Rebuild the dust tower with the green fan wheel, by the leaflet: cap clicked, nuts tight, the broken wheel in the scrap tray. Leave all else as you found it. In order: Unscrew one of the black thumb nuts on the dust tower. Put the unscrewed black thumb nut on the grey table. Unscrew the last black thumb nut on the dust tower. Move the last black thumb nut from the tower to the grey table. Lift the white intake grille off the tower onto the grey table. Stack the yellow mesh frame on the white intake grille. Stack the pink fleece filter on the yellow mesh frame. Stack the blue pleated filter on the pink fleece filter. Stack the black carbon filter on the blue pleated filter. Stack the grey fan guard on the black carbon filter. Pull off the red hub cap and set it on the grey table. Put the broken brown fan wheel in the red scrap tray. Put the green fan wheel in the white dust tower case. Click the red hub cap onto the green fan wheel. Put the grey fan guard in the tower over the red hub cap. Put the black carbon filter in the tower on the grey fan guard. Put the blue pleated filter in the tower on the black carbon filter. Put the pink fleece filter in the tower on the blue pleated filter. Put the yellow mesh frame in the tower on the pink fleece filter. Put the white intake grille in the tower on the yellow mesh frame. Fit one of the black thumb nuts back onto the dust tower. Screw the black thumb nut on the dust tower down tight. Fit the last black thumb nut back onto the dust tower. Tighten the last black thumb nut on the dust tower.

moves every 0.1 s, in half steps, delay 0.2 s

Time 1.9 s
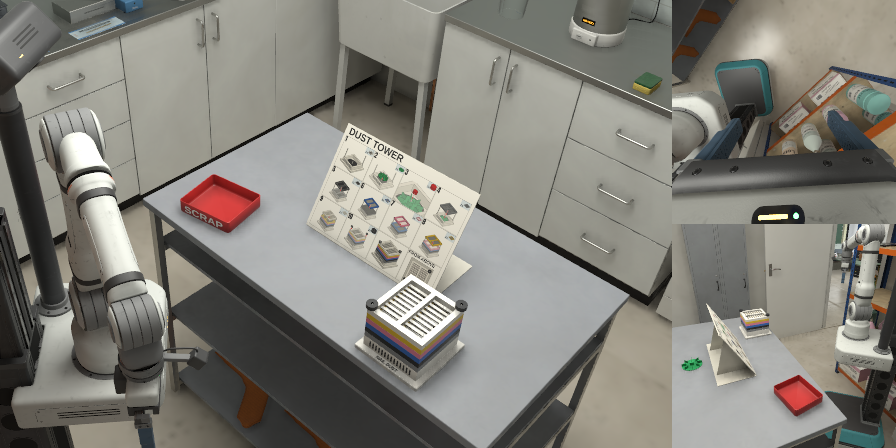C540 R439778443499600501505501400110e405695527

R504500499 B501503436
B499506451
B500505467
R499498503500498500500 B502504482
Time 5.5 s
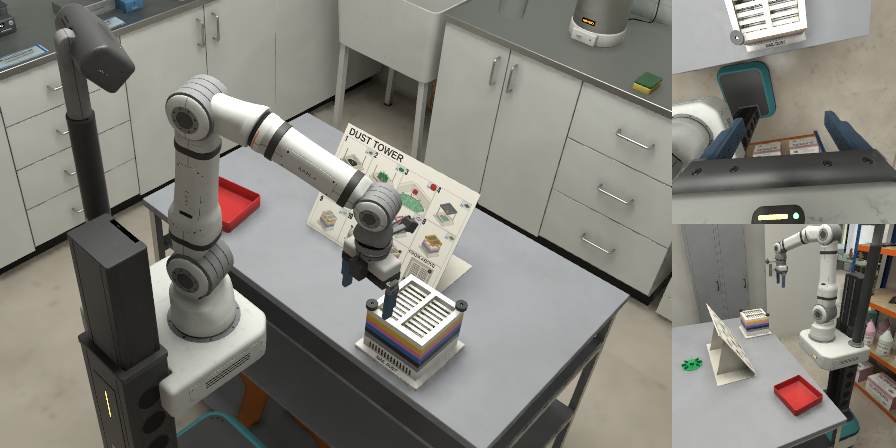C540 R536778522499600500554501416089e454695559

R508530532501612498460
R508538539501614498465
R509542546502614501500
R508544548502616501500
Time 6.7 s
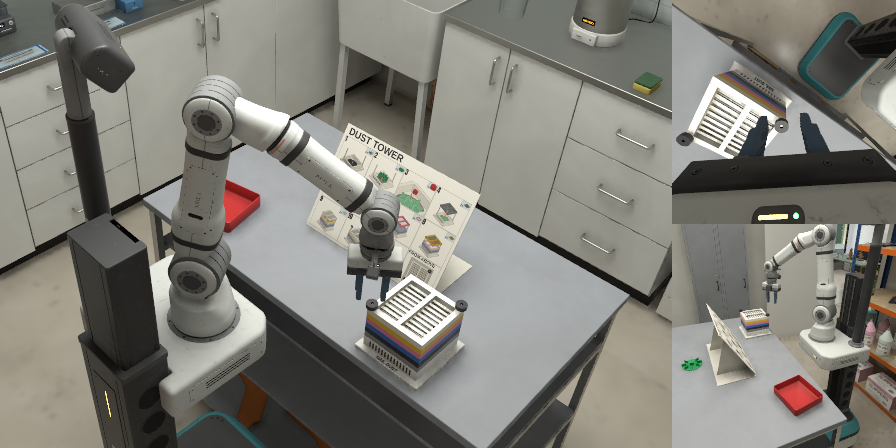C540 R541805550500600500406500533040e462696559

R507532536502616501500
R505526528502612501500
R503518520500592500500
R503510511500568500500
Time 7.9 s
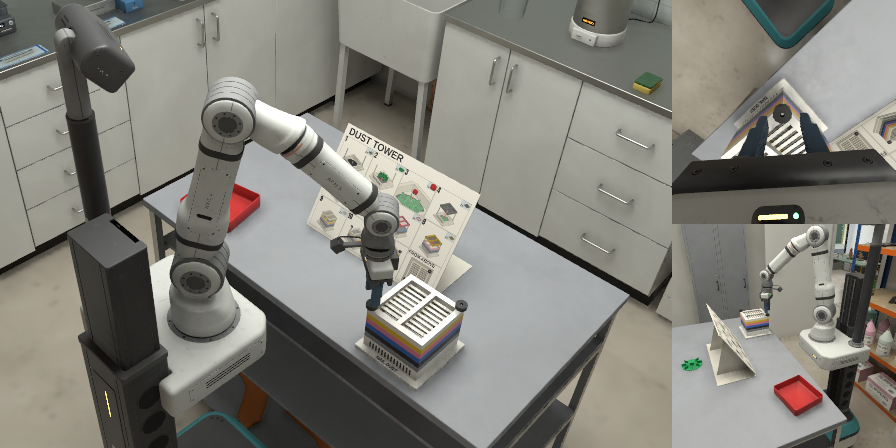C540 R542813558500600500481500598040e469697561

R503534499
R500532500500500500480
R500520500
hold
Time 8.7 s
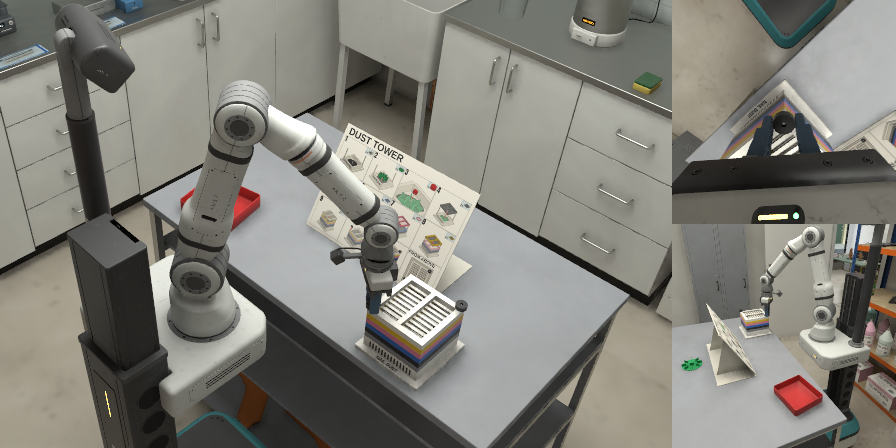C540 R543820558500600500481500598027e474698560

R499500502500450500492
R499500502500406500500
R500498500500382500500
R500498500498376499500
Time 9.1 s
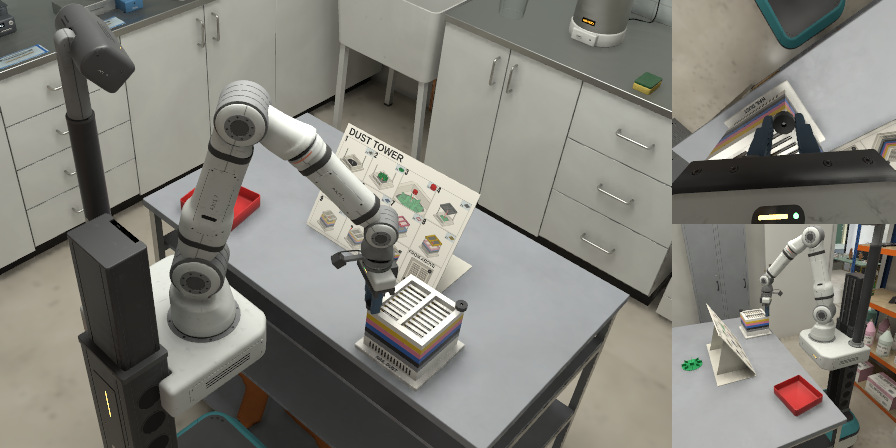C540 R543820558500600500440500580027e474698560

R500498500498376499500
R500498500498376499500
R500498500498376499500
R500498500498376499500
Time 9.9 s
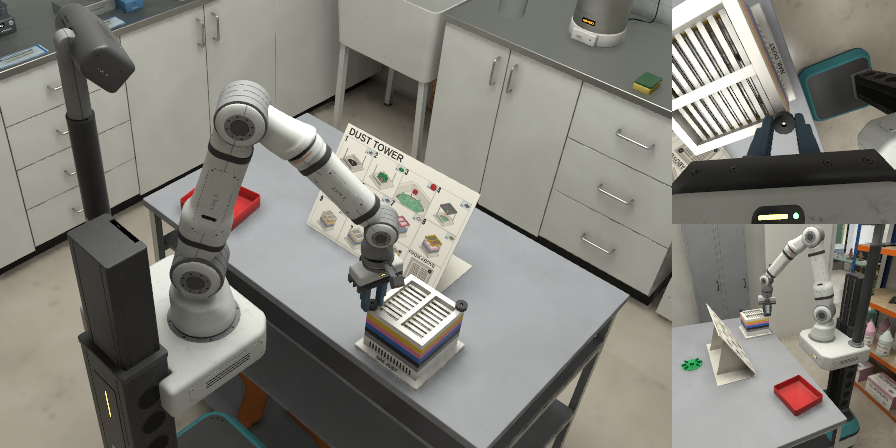C540 R543820558500600500427500431027e474698560

R502498501500376500500
R502498501498376499500
R502498501498376499500
R502498501500378500500
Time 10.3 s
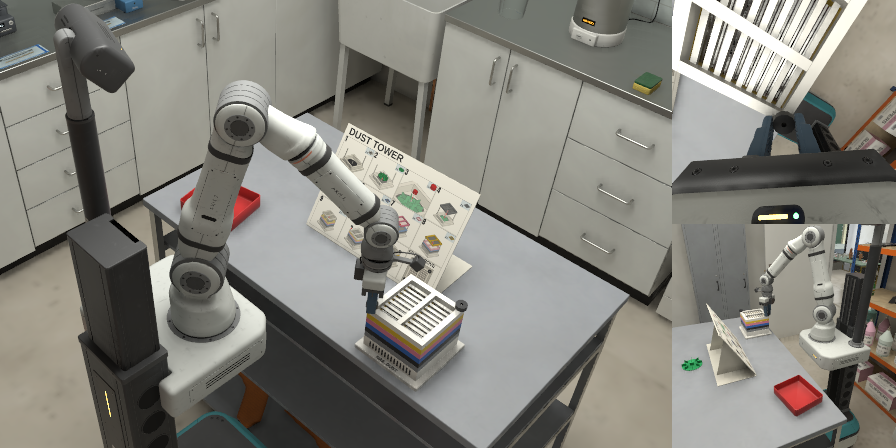C540 R543820558499600500509500400027e474698560

R502498501500378500500
R502498501499376497500
R502498501499376497500
R501498503498376499500
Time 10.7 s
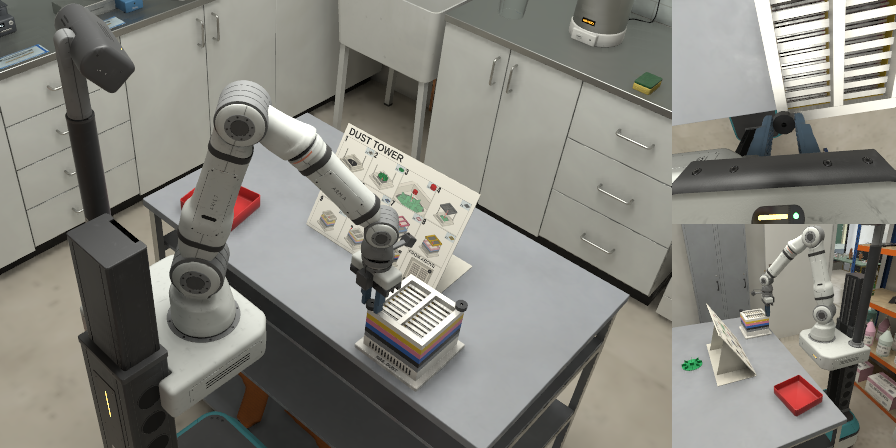C540 R543819558500600500583500445027e474698560

R501498503498376499500
R501498503500376500500
R501498503500376500500
R501498503500376500500
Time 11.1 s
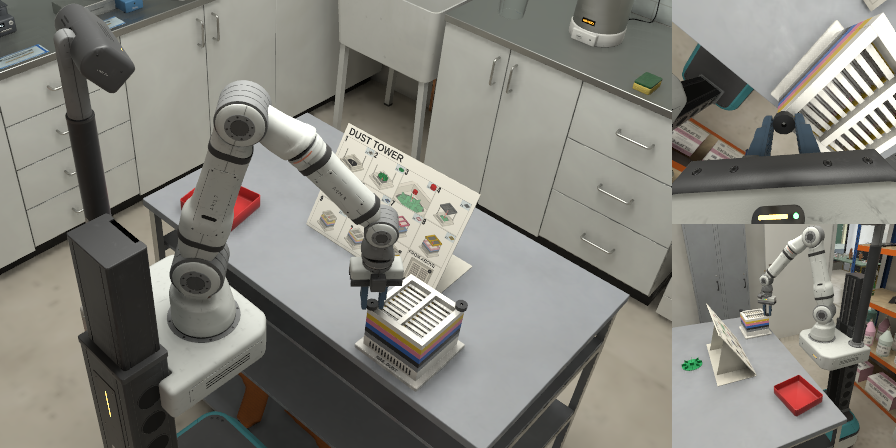C540 R543819558500600500591500541027e474698560

R501498503500376500500
R499498502500386500510
R499498502500428500508
R499498502500472500500
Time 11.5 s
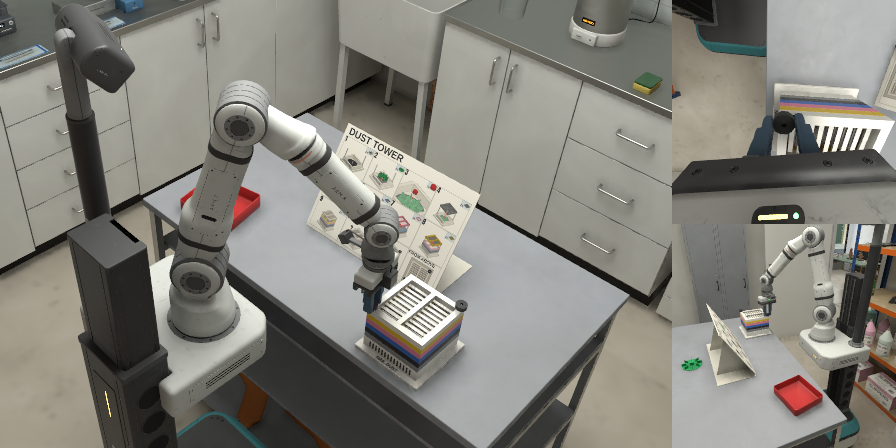C540 R543819558500600500537500593027e474698560

hold
R500500500500508500500
R500500500500550500500
R500500500500596500500
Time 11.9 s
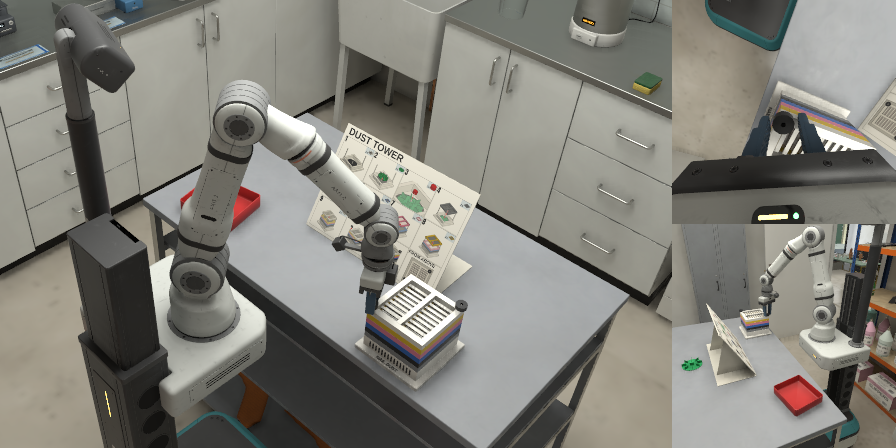C540 R543819558500600500527500596035e474698560

R500500500500618500500
R500500500500622500500
R500500500500624500500
R500500500503624499500
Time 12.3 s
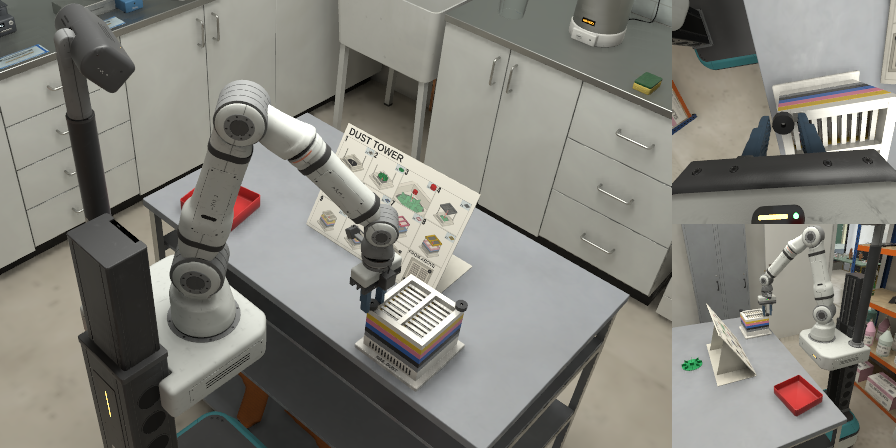C540 R543819558500600500592500540035e474698560

R500500500503624499500
R500500500500624500500
R500500500499624502500
R500500500502624501500
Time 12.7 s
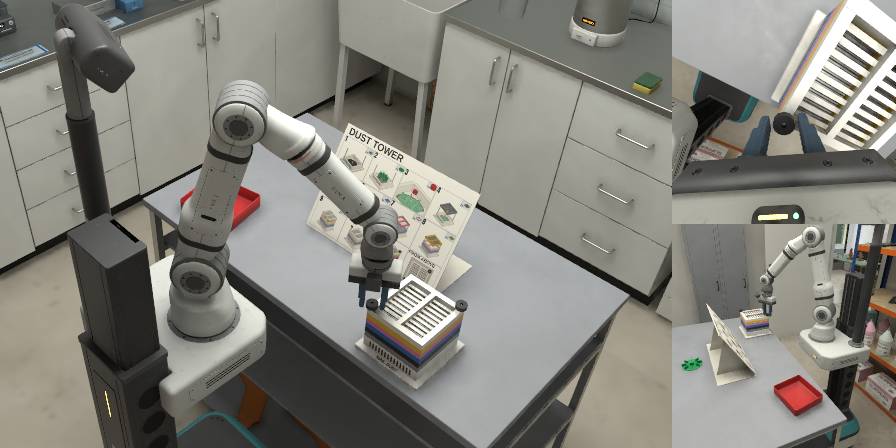C540 R543819558500600500588500453035e474698560

R501498498502624501500
R500498500500622500500
R500500500500622500500
R500500500500624500500
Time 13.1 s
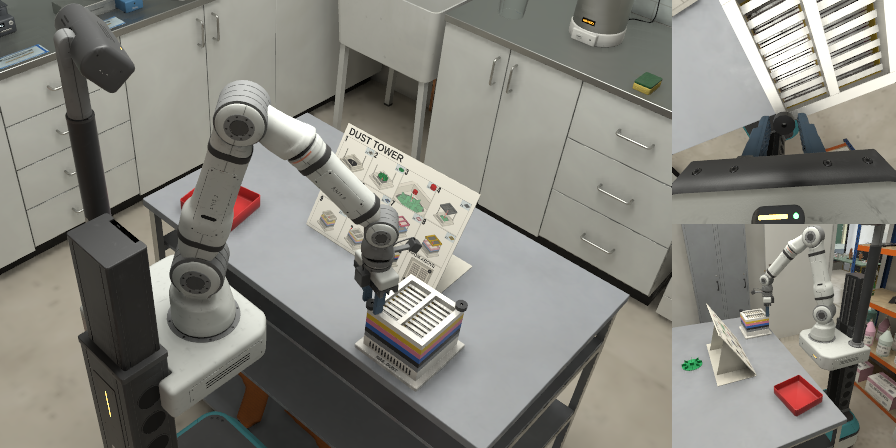C540 R543819558500600500519500402035e474698560

R500500500502624501500
R500500500502624501500
R500500500500624500500
R500500500500624500500
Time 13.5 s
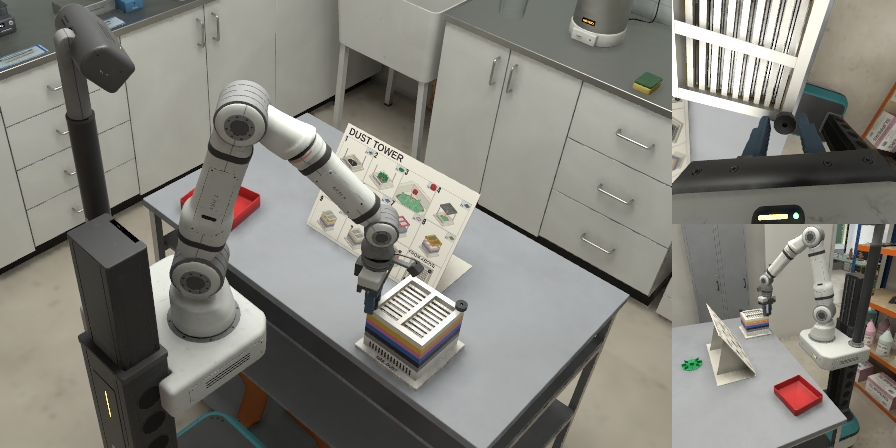C540 R543819558500600500434500425035e474698560

R500500500500622500500
R500500500501622498500
R500500500501624498500
R498498499502624501500
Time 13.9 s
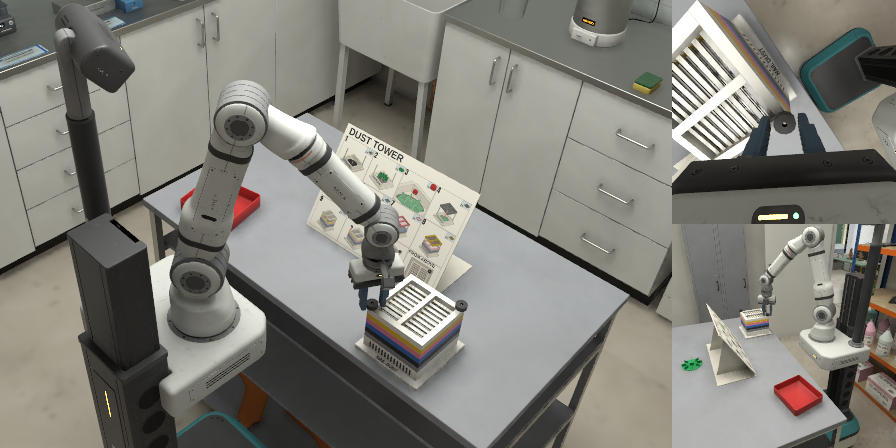C540 R543819558500600500400500504035e474698560

R500498500502624501500
R500500500500624500500
R499500502500624500500
R500500500500614500500
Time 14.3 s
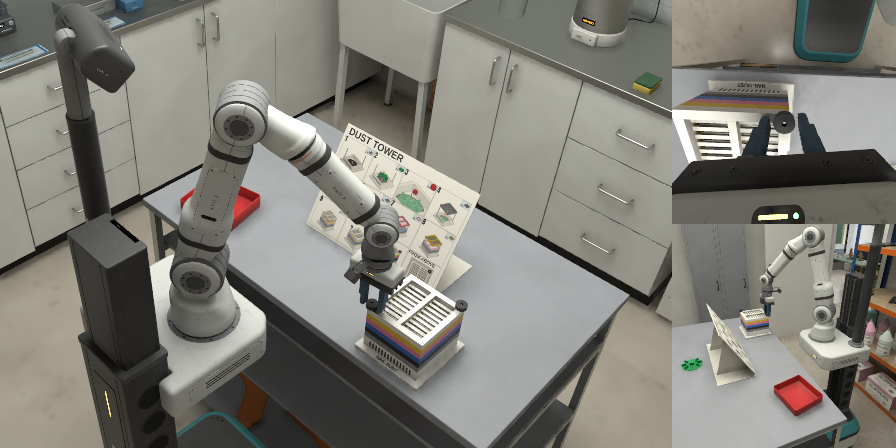C540 R543819558500600500433500574035e474698560

R500500500500572500500
R500500500500528500500
hold
hold
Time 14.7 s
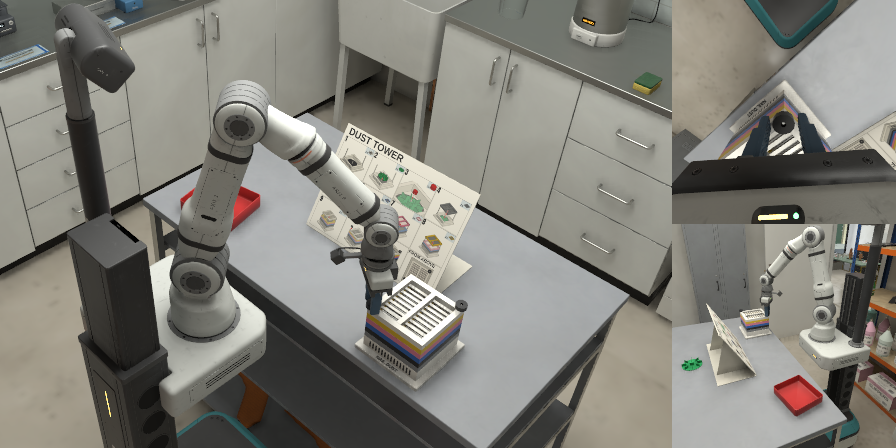C540 R543819558500600500481500598035e474698560

R500500500500500500486
hold
hold
hold
R500500500500492500500
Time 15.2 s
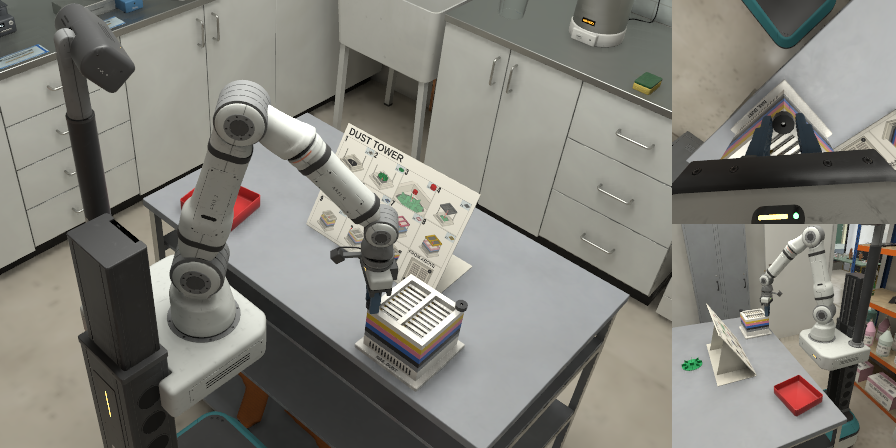C540 R543819558500600500481500598027e474698560

R500500500500450500492
R500500500500404500500
R500500500500382500500
R500498500500378500500
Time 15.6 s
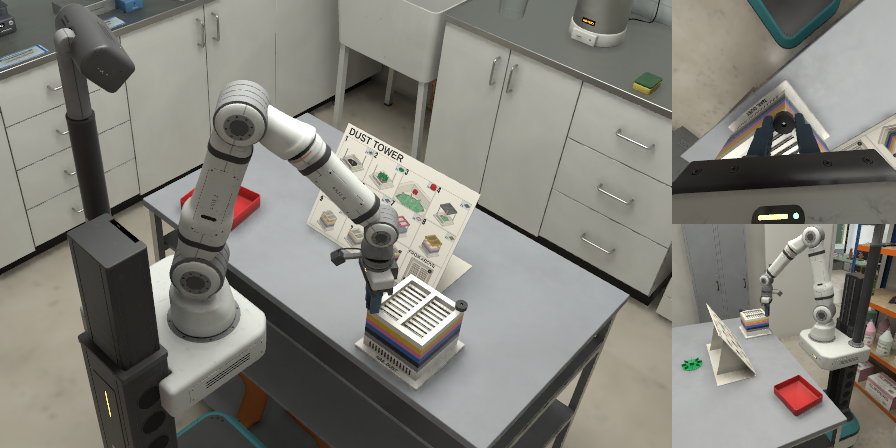C540 R543819558500600500449500586027e474698560

R500498500498376499500
R500498500498376499500
R500498500498376499500
R500498500500376500500
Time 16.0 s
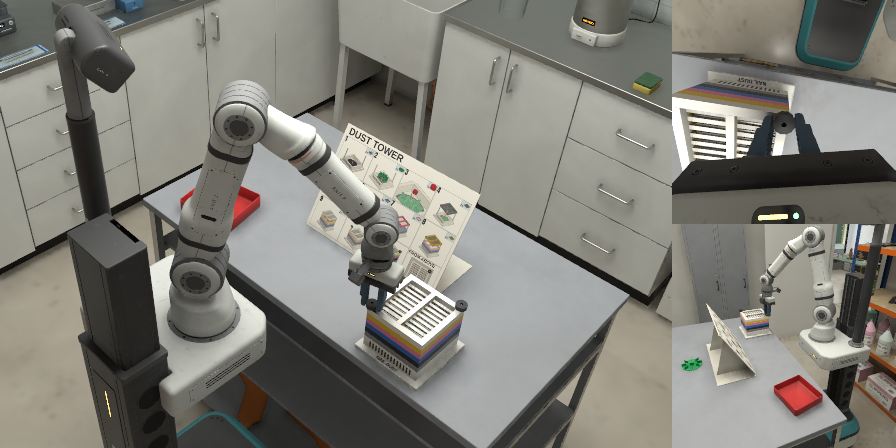C540 R543819558500600500403500525027e474698560

R500498500500376500500
R502498501500376500500
R502498501498376499500
R502498501498376499500
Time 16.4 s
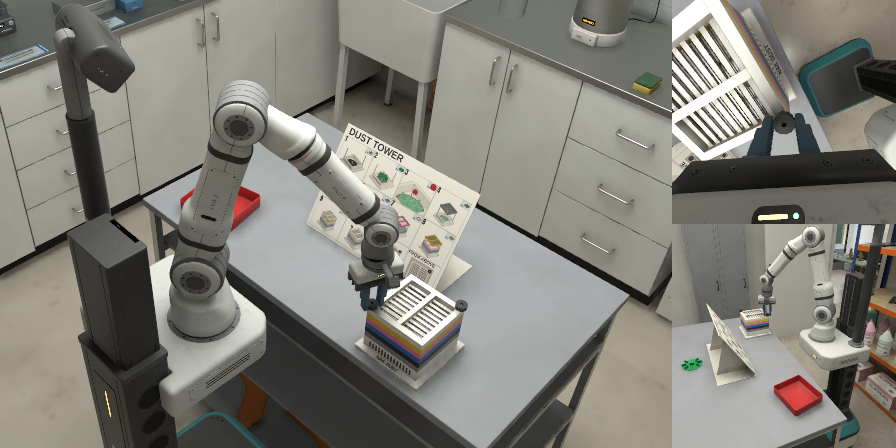C540 R543819558500600500428500431027e474698560

R502498501500376500500
R502498501500376500500
R502498501498378499500
R502498501498378499500
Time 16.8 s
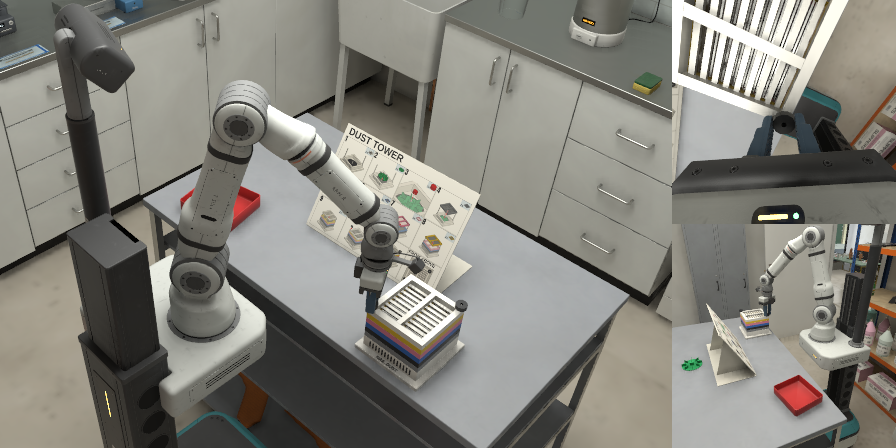C540 R543819558500600500509500400027e474698560

R502498501498376499500
R502498501498376499500
R502498501498376499500
R502498501499376497500
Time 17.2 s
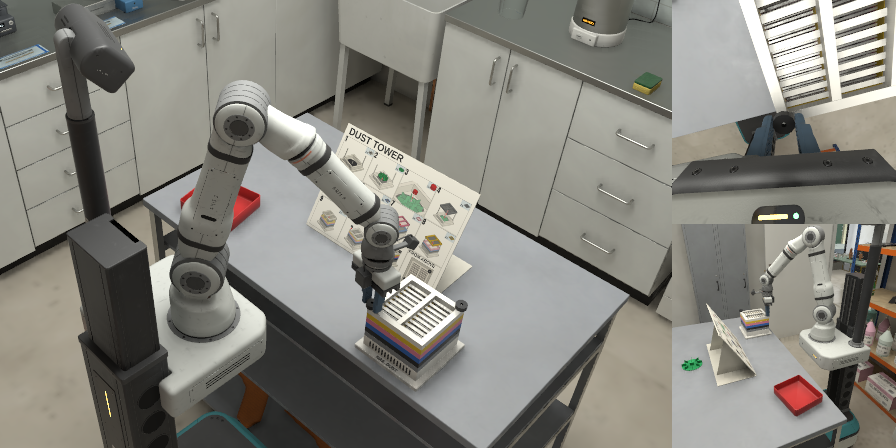C540 R543819558499600500577500436027e474698560

R502498501501376498500
R501498503501376498500
R501498503499376497500
R501498503499376497500
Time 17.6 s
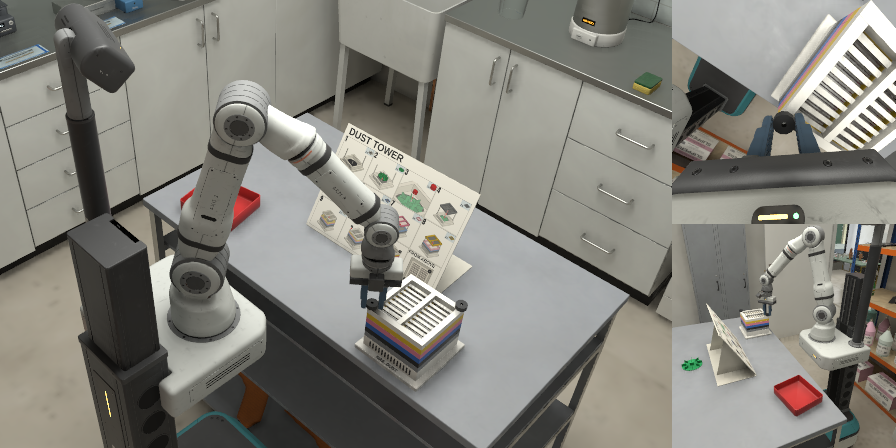C540 R543819558499600500595501531027e474698560

R501498503500378500500
R501498503500386500510
R499498502500426500508
R500498500500470500500
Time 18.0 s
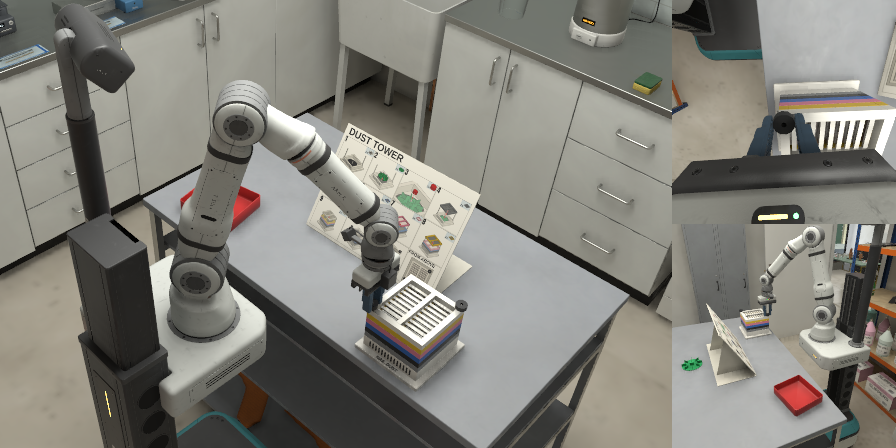C540 R543819558500600500537500593029e474698560

hold
R500500500500510500500
R499502502500552500500
R500500500500596500500
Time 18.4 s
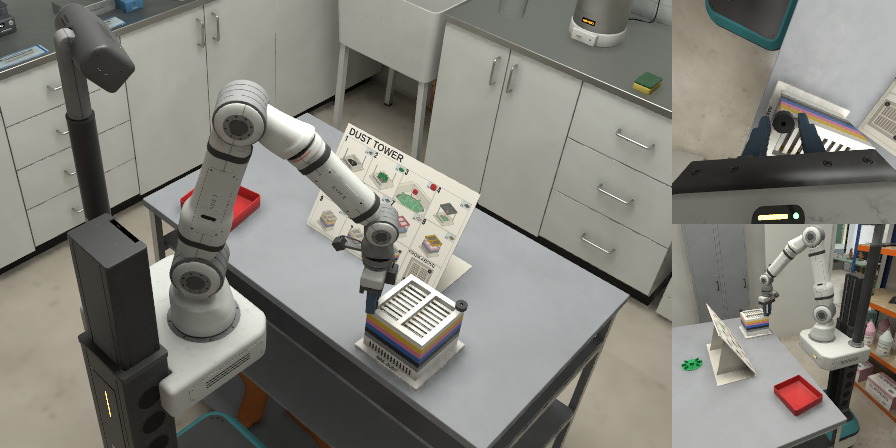C540 R543819558500600500525500597035e473698560

R500500500502618501500
R500500500502622501500
R498500499500624500500
R500500500500624500500
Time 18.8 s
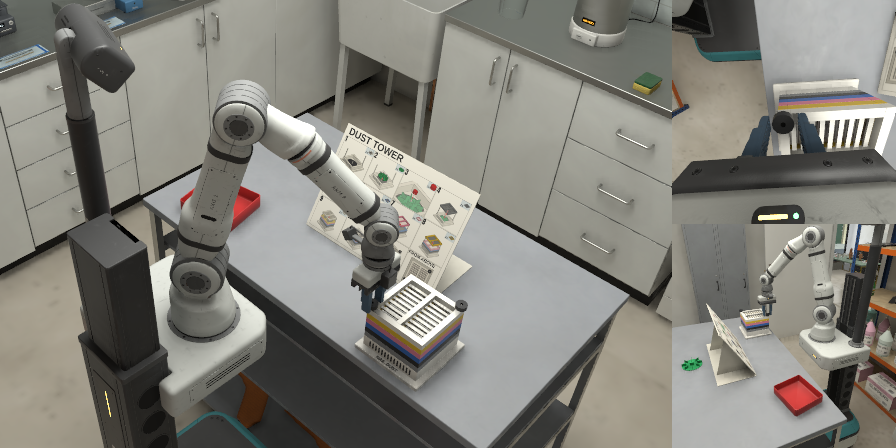C540 R543819558500600500580500559035e474698560

R500500500500624500500
R500500500500624500500
R500498500500622500500
R500498500502622501500
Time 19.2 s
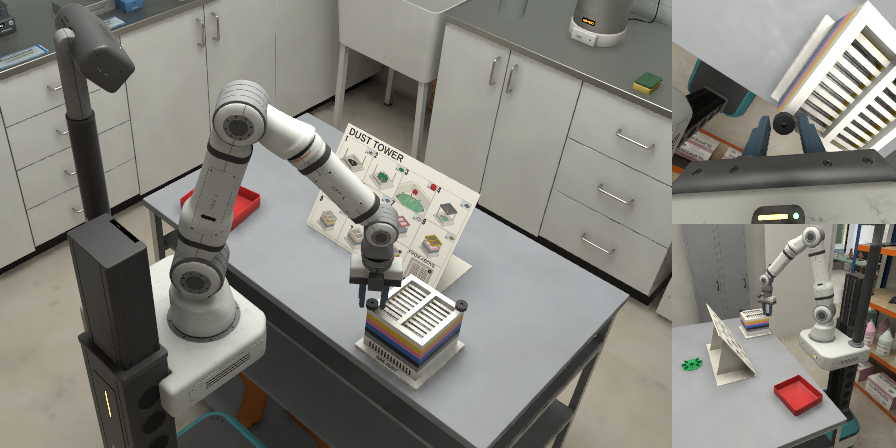C540 R543819558500600500596500474035e474698560

R500500500502624501500
R500500500500624500500
R500500500500624500500
R500500500500624500500
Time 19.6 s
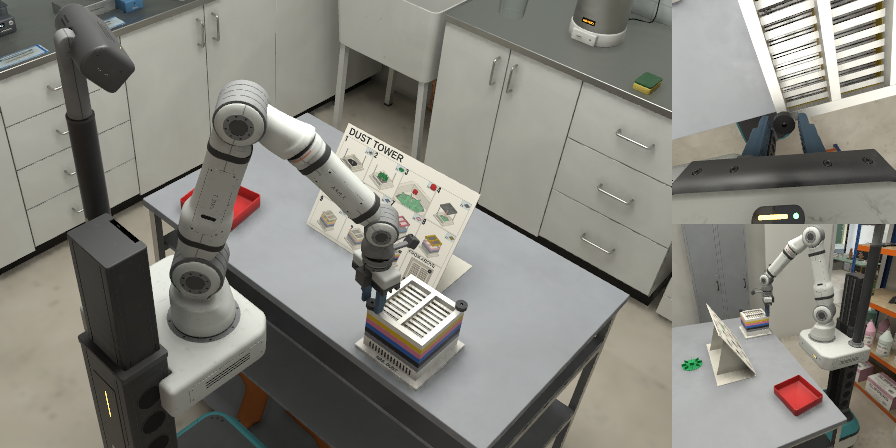C540 R543819558500600500529500404035e474698560

R500500500502624501500
R500500500502624501500
R500500500500624500500
R500500500500622500500
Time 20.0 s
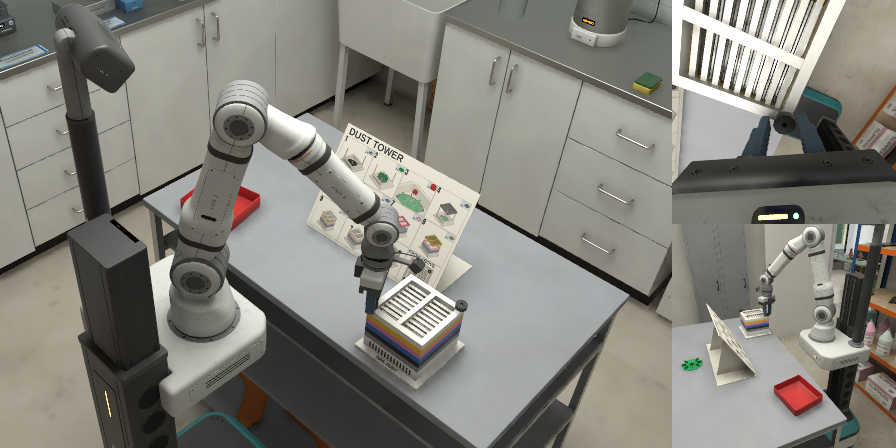C540 R543819558500600500453500412035e474698560

R500500500500622500500
R500498500501624498500
R500498500501624498500
R500500500502624501500
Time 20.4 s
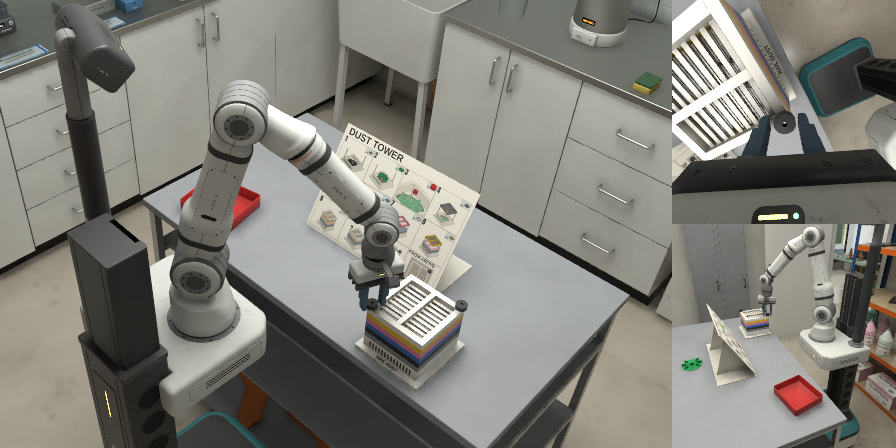C540 R543819558500600500402500482035e474698560

R500500500502624501500
R500500500500624500500
R498500499500622500500
R500500500500614500486
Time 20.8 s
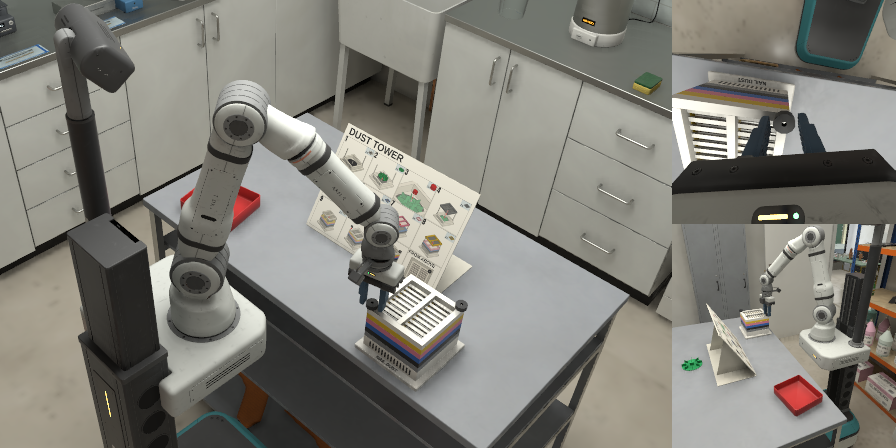C540 R543819558500600500425500566035e473698560

R500500500500574500500
R500500500500528500500
hold
R500500500500500500500
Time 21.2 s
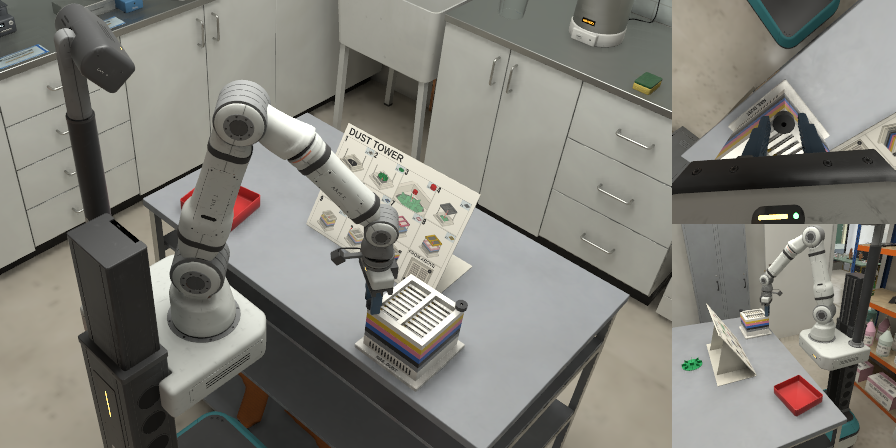C540 R543819558500600500481500598028e473698560

hold
R500500500500500500492
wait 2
R500498500500450500500
R500498500500400500500
R500498500500378500500
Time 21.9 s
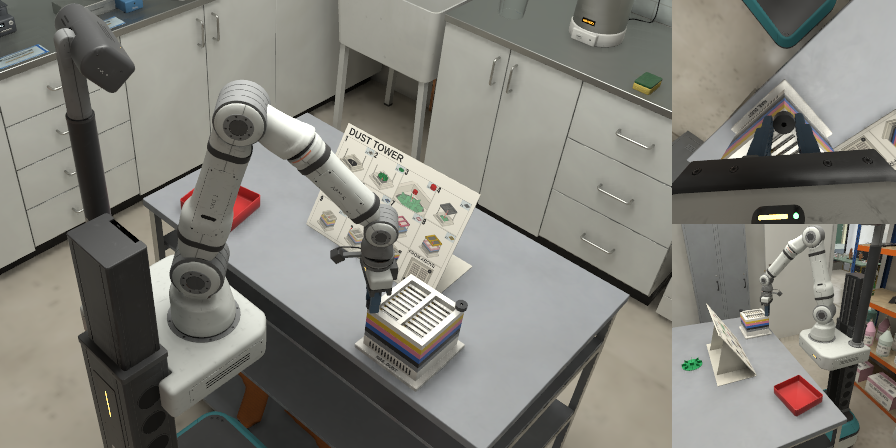C540 R543819558500600500469500595027e473698560

R500498500500376500500
R500498500498376499500
R500498500498376499500
R500498500498376499500
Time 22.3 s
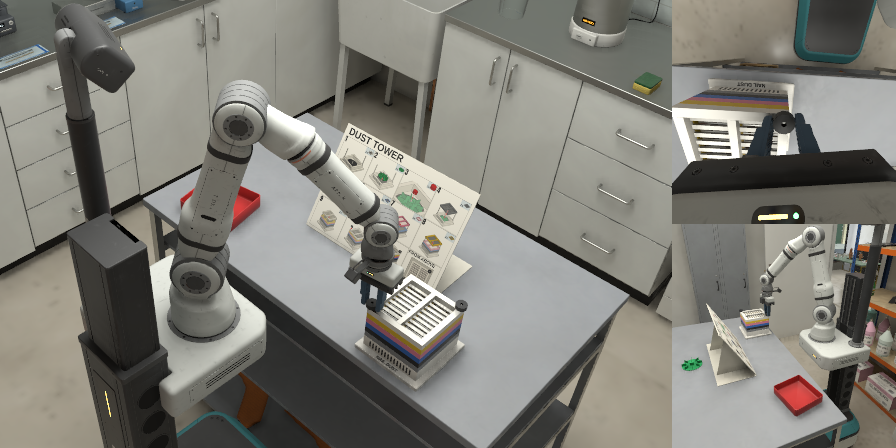C540 R543819558500600500406500535027e474698560

R500498500498376499500
R500498500498376499500
R502498501498378499500
R502498501500378500500
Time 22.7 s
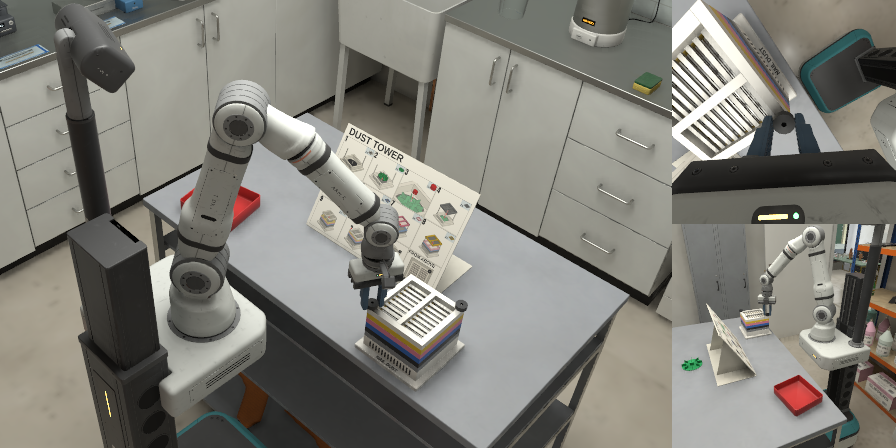C540 R543819558500600500420500439027e474698560

R502498501500376500500
R502498501500376500500
R502498501498376499500
R502498501498376499500
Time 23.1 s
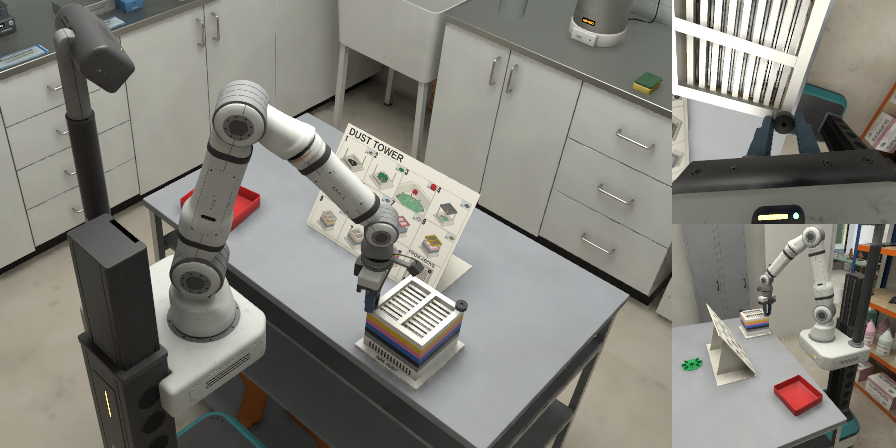C540 R543819558500600500497500400027e474698560

R502498501498376499500
R502498501498376499500
R502498501498376499500
R502498501498376499500
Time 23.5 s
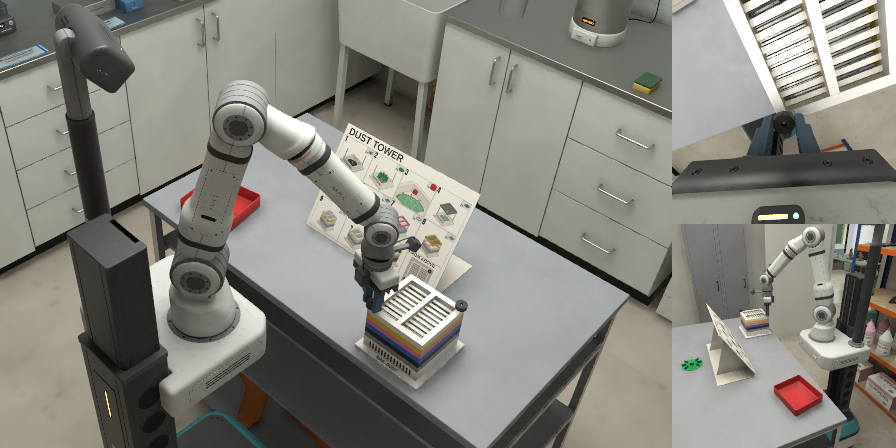C540 R543819558499600500577501436027e474698560

R502498501499378497500
R502498501501378498500
R501498503499376497500
R501498503499376497500
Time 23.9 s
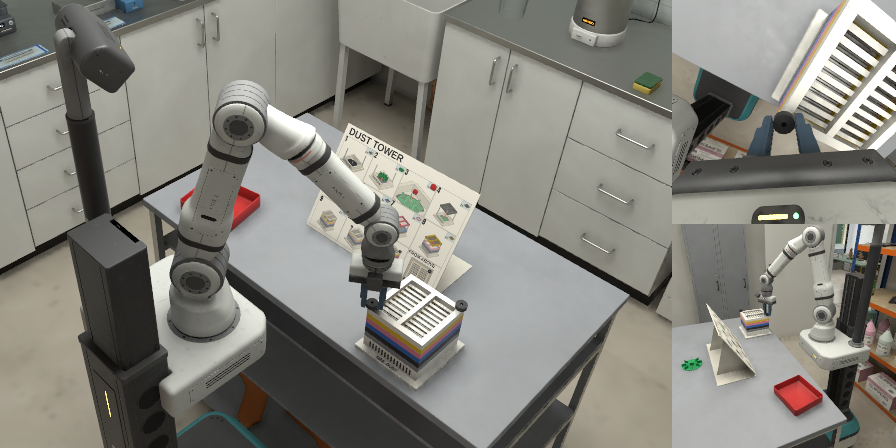C540 R543819558499600500600501509027e474698560

R501498503500376500500
R501498503500376500500
R499498502500384500510
R499498502500426500508
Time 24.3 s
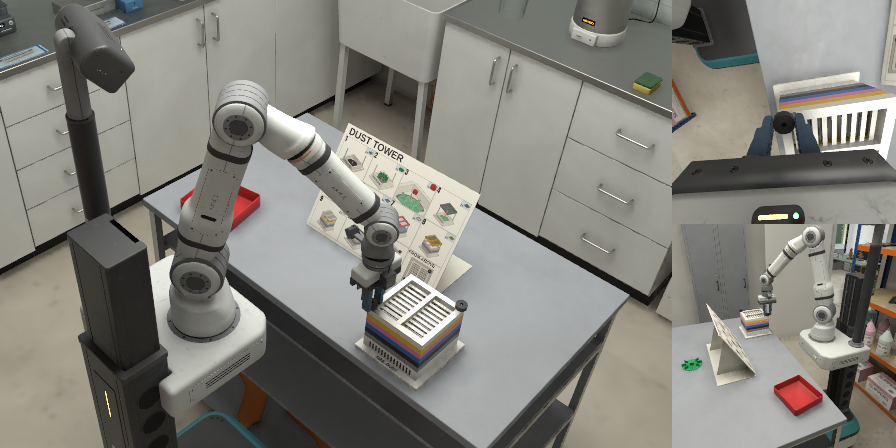C540 R543819558500600500555500584027e474698560

hold
R500500500500496500500
R501500498500508500500
R500500500500550500500
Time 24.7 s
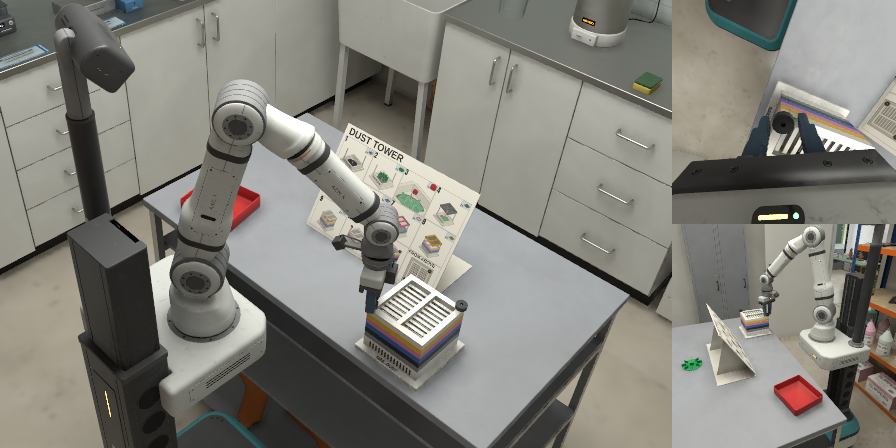C540 R543819558500600500525500597035e473698560

R500500500500596500500
R500500500500618500500
R500500500500622500500
R500500500502622501500
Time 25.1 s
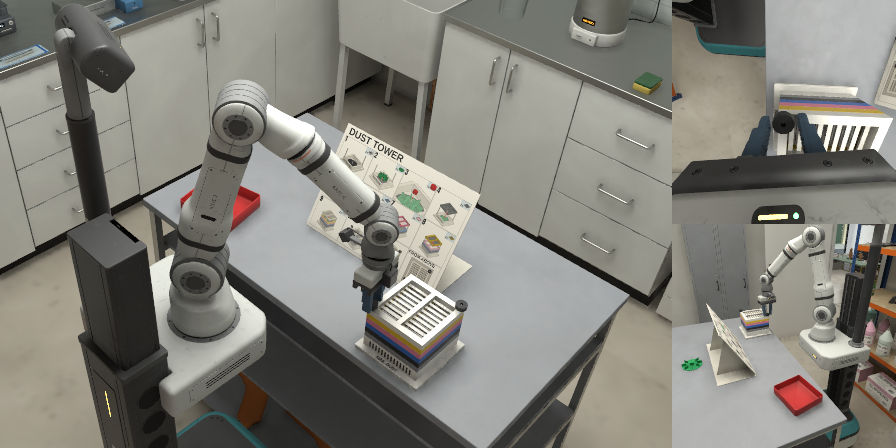C540 R543819558500600500573500568035e473698560

R500500500503622499500
R500500500500622500500
R498500499500622500500
R500500500500624500500
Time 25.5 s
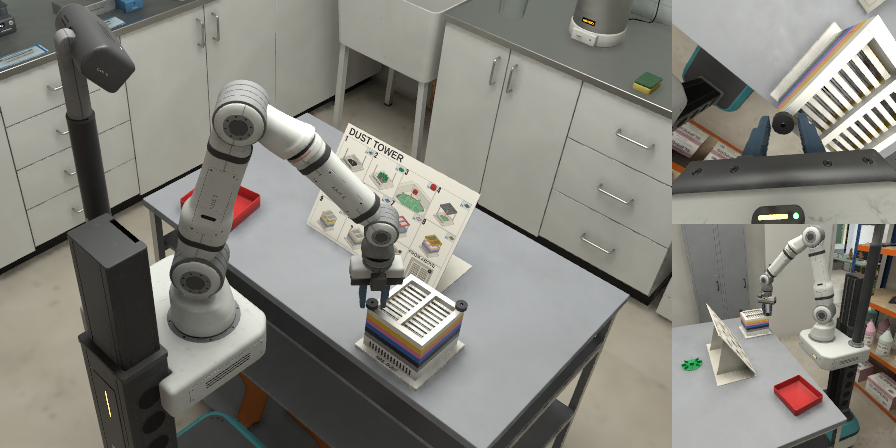C540 R543819558500600500597500476035e473698560

R500500500502616501486
R500498500502572501500
R500500500500528500500
hold
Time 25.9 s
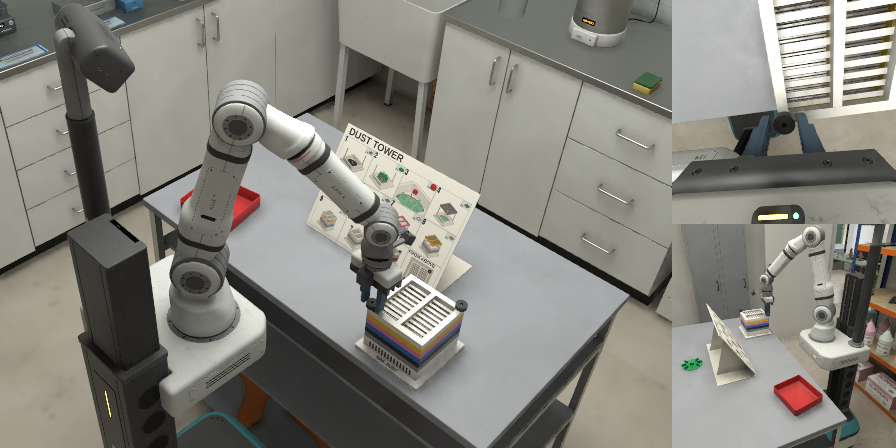C540 R543819558500600500562500421027e473698560

R500498500500492500500
R500498500500450500492
R500498500500404500500
R500498500498382499500
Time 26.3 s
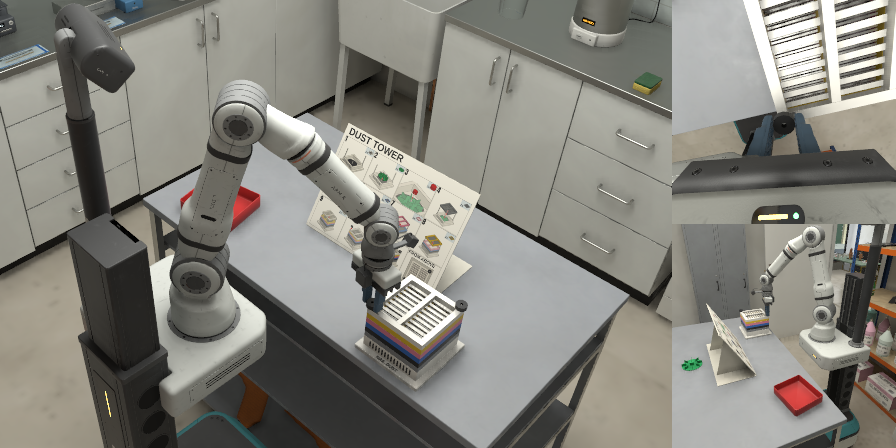C540 R543819558500600500572500430027e473698560

R500498500498378499500
R500498500498378499500
R500498500498378499500
R500498500498378499500
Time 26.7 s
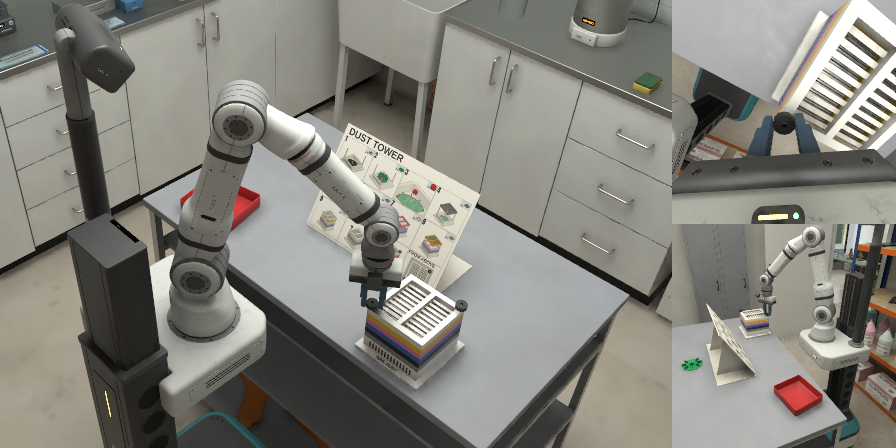C540 R543819558500600500598500521027e473698560

R500498500498376499500
R502498501499376497500
R502498501501386498500
R502496501500428500500
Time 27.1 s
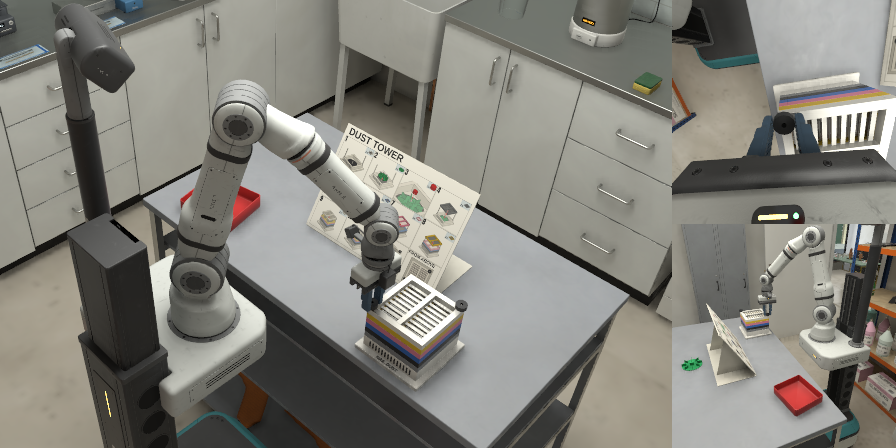C540 R543819558500600500546500589027e473698560

R502494501500472500500
hold
hold
hold
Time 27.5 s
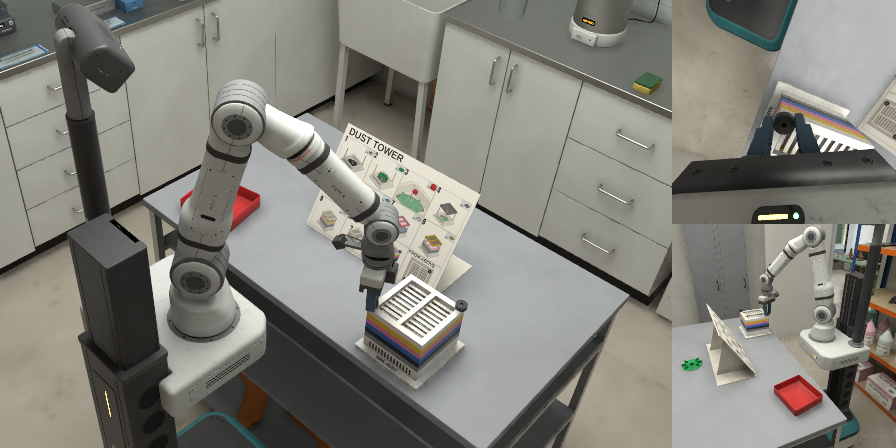C540 R543818558500600500525500597027e473698560

R500490500
R499478502500504500500
R494464510500518500500
R486462524500536500500
R475488548500558500500
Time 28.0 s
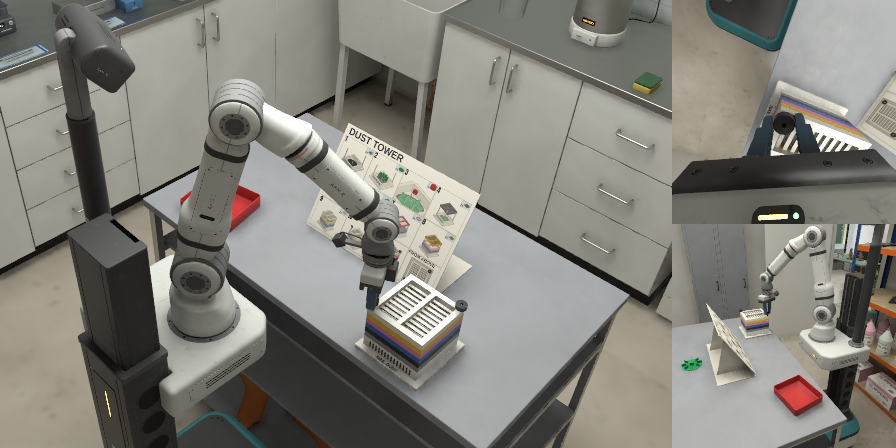C540 R543815558500600500527500596027e469697561

R466524570502574501500
R459550582502584501500
R456560588502586501500
R453562588502586501500
